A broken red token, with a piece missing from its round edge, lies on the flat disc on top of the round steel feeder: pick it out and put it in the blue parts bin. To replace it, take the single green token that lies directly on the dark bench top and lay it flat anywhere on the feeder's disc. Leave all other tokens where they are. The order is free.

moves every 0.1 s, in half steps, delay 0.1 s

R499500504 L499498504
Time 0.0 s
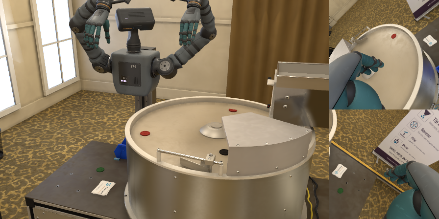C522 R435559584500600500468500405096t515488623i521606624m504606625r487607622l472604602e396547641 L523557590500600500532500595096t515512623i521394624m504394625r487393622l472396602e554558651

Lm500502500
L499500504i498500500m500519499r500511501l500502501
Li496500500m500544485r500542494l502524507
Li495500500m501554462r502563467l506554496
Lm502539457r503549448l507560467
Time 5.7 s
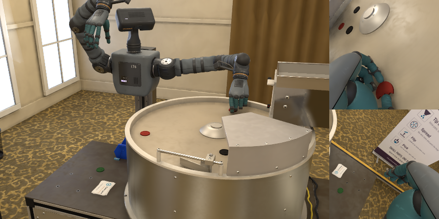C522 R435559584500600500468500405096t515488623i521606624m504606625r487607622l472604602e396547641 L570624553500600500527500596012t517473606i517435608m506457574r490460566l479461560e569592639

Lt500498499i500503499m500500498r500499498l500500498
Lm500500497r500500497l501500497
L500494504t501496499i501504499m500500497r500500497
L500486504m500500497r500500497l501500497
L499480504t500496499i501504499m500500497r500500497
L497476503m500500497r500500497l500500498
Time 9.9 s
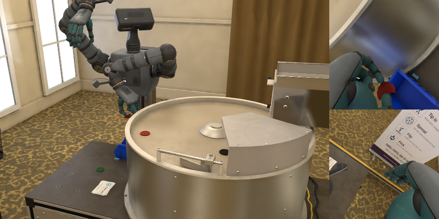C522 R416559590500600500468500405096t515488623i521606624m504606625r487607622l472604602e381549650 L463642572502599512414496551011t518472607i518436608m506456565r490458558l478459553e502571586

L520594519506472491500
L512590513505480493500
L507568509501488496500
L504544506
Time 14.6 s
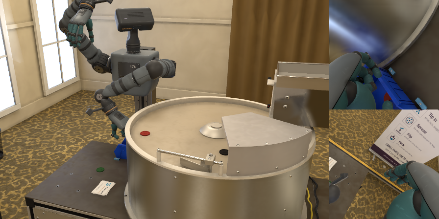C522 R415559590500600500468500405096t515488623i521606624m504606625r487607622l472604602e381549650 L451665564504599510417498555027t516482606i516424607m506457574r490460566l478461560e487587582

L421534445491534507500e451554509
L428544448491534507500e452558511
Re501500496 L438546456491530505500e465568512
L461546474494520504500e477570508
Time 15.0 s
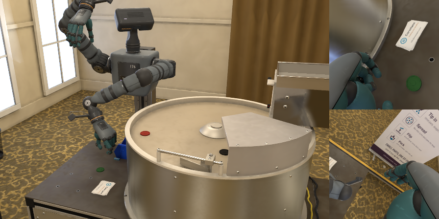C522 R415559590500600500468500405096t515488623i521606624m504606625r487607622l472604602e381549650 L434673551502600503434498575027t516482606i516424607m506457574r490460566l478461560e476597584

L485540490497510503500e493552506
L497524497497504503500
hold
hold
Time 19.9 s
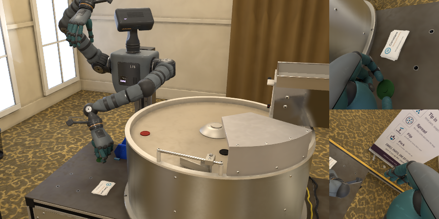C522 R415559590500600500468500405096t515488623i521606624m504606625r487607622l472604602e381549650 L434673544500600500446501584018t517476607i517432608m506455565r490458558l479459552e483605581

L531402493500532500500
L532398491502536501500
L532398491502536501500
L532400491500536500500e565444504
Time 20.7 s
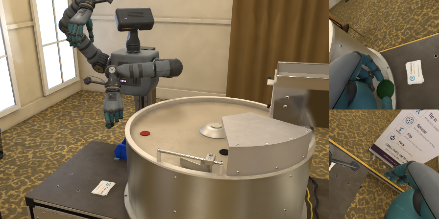C522 R415559590500600500468500405096t515488623i521606624m504606625r487607622l472604602e381549650 L448629539499600500497500600018t517476607i517432608m506455565r490458558l479459552e514583582

L559416483501536498500
L567424477500536500500e564488523
L579436474500536500500e563496525
L587450470500536500500e558506523
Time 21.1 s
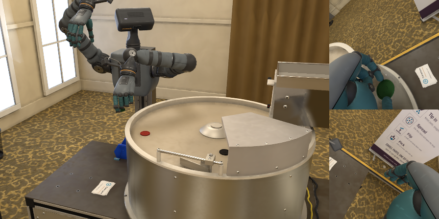C522 R416559590500600500468500405096t515488623i521606624m504606625r487607622l472604602e381549650 L460614534500600500520500598018t517476607i517432608m506455565r490458558l479459552e524580586

L592470468500536500500
L592492468500536500500
L581528474501534498500
L561554481499528497500
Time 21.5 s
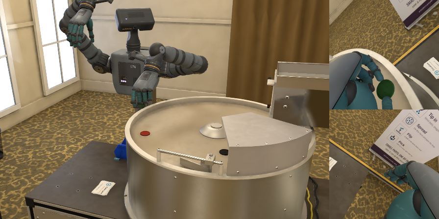C522 R416559590500600500468500405096t515488623i521606624m504606625r487607622l472604602e382549650 L482611526499600501548499588018t517476607i517432608m506455565r490458558l479459552e539585591

L532560491498516499500
L509552499
L499536504
L499522504
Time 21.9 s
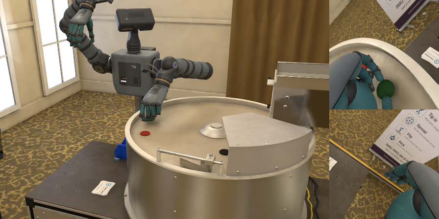C522 R416559590500600500468500405096t515488623i521606624m504606625r487607622l472604602e381549650 L487623525499600500555500584018t517476607i517432608m506455565r490458558l479459552e543591593

hold
hold
hold
L499500504500502500500
hold
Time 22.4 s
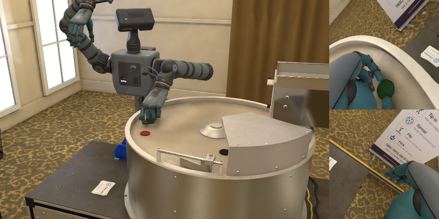C522 R416559590500600500468500405096t515488623i521606624m504606625r487607622l472604602e382549650 L487624525500600500554500584018t517476607i517432608m506455565r490458558l479459552e544592593

hold
Lt500498499i500504498r500499499
Lt500499500i500501500r500500499
Lt500501500i500499500r500501500
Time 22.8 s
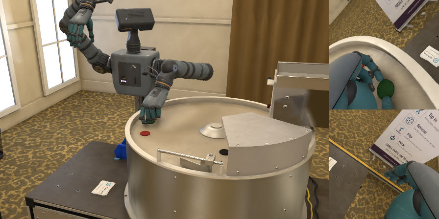C522 R416559590500600500468500405096t515488623i521606624m504606625r487607622l472604602e382549650 L487624525499600500555500583018t517476607i517432608m506455565r490458558l479459552e544592593

Lt500502500r500500501
Lt500503500i500498500
Lt500503500i500497500
Lt499505500i499493500m500500502r500500501l500501501
Li499492500m500501505r500502503
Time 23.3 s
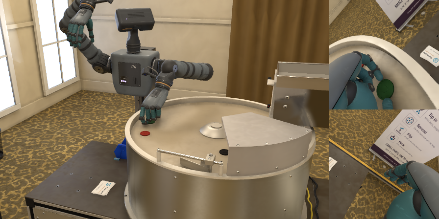C522 R416559590500600500468500405096t515488623i521606624m504606625r487607622l472604602e382549650 L487624525500600500555500583022t517479607i517430608m506455565r490458558l479459552e544592593

Li499493500m500500506r500502504l501503503
Lm500500506r500502503l500501505
L499496502m500500504r500500502
L499482502m500501503r500500502
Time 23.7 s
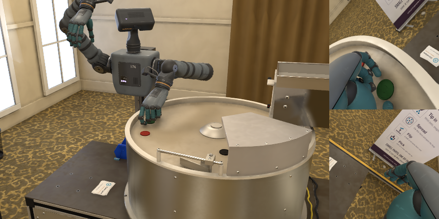C522 R416559590500600500468500405096t515488623i521606624m504606625r487607622l472604602e382549650 L487624525499600500555500583030t516483607i516421608m506456572r491461562l479461557e544592593

L499462504i500502500r500500502l500500502
L497438507m500500501r500500502e486470497
L499424514i500502500
L503426536r500499501
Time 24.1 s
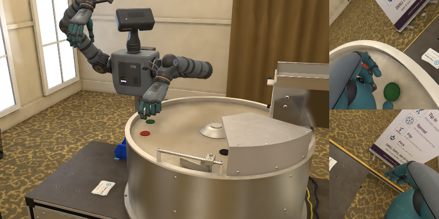C522 R416559590500600500468500405096t515488623i521606624m504606625r487607622l472604602e381549650 L487617525499600500555500583029t516483607i516422608m506457574r491460565l478461559e542588593

L506442554
L506462550
L504478538
L500492522501500498500
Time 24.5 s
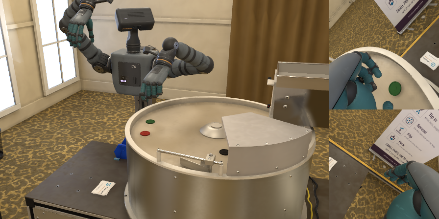C522 R416559591500600500468500405096t515488623i521606624m504606625r487607622l472604602e381549650 L488603534499600500555500583028t516483607i516423608m506456574r491460566l478461559e545584596

hold
hold
hold
hold
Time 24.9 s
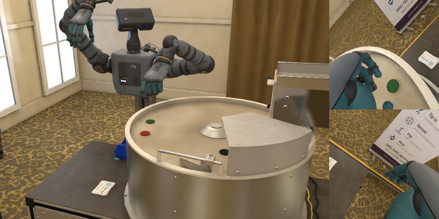C522 R416559590500600500468500405096t515488623i521606624m504606625r487607622l472604602e381549650 L488603536500600500555500583028t516483607i516423608m506456574r491460566l478461559e545584596

hold
L498498506
L496498505
L496498505
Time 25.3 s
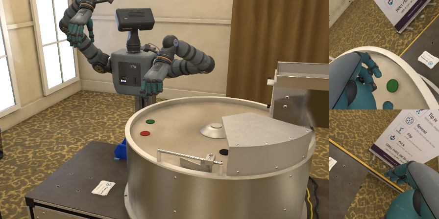C522 R416559590500600500468500405096t515488623i521606624m504606625r487607622l472604602e381549650 L488603536500600500555500583028t516483607i516423608m506456574r491460566l478461559e545584596

hold
hold
hold
hold
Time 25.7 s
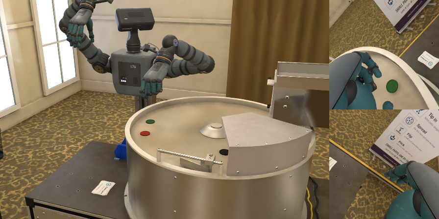C522 R416559590500600500468500405096t515488623i521606624m504606625r487607622l472604602e381549650 L488603536500600500555500583028t516483607i516423608m506456574r491460566l478461559e545584596

hold
hold
hold
hold
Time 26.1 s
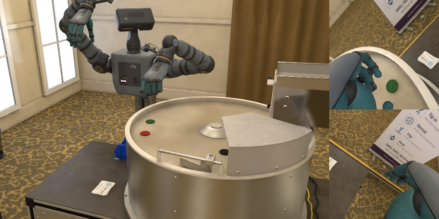C522 R416559590500600500468500405096t515488623i521606624m504606625r487607622l472604602e381549650 L488603536500600500555500583028t516483607i516423608m506456574r491460566l478461559e545584596

done
